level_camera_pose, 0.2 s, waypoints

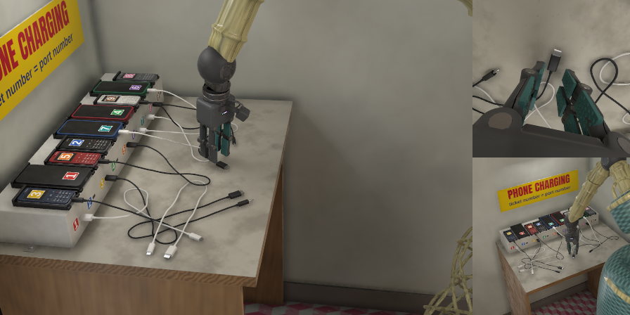R -83 758 1280, -8 99 8, -68 0 -73, 30. Base. Camera 802, -2 52 85, 100 4 0
R479689570492599508432500427030 B500500500

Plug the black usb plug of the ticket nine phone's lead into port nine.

R479690570
